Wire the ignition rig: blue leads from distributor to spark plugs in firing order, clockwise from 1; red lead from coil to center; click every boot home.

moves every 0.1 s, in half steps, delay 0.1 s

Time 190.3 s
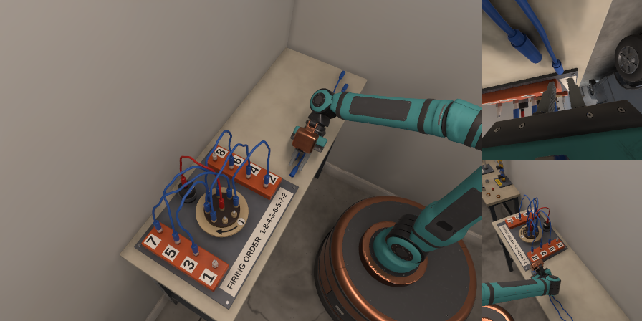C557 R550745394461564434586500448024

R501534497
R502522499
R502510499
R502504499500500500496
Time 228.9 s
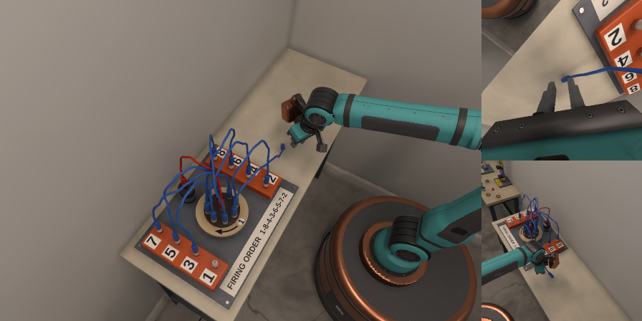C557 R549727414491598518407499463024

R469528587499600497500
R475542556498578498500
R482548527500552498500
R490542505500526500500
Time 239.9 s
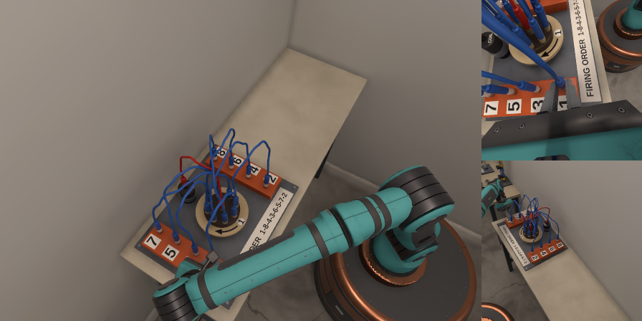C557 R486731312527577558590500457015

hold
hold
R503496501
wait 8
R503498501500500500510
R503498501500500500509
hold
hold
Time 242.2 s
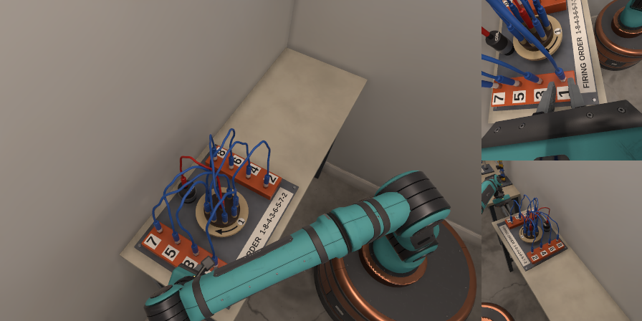C557 R483723304526578557590500457033

R539410446482500509511
R556402449478500510500
R557410458478500510505
R548428466482500508500
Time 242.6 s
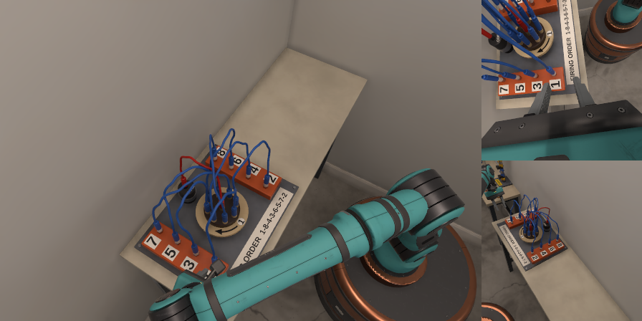C557 R490707295522585548591501457049

R535450477487500506500
R523468487491500504500
R514480493
hold
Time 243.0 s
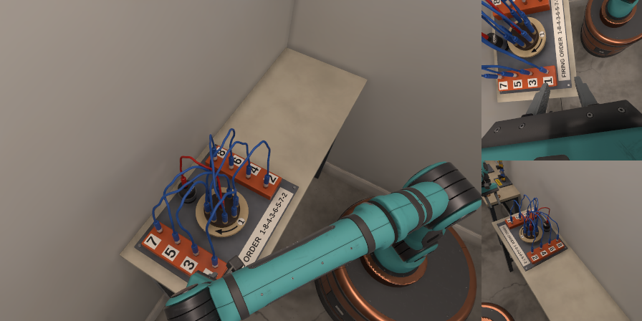C557 R495700292519589542591501458049

hold
hold
hold
hold
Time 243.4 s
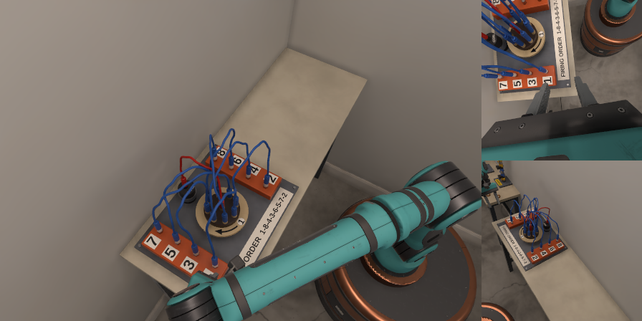C557 R495700291519589542591501458049

hold
hold
hold
hold
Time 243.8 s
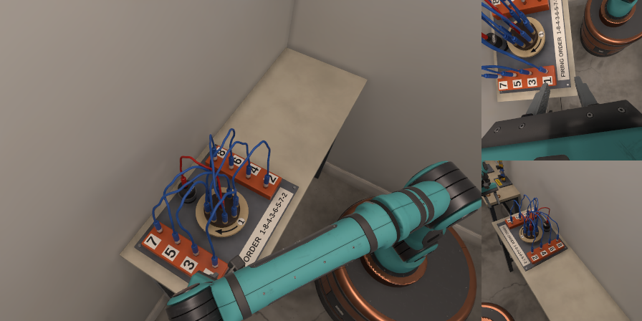C557 R495700291519589542591501458049

done
